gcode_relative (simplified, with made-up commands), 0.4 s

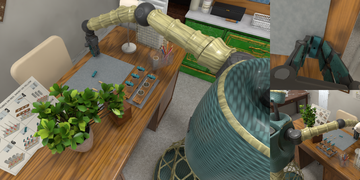R 956 -553 35, -1 0 -100, 94 -34 -1, 31. Base. Camera 296 335 942, 21 -56 -80, -95 -32 -3

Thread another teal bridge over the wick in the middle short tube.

G91 G1 X-0.4 Y0.0 Z0.1 A0.0 B0.0 C0.1 S2.2
